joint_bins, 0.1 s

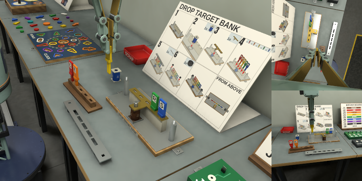R joints 59 27 111 0 40 -152, 381 -592 213, 1 -2 -100, -100 -5 -1, 4. Torso joints 143. Base. Camera 81 -1218 506, 45 71 -54, 86 -51 6

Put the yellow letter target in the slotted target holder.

129 123 137 129 123 125 0 128 128 128 128
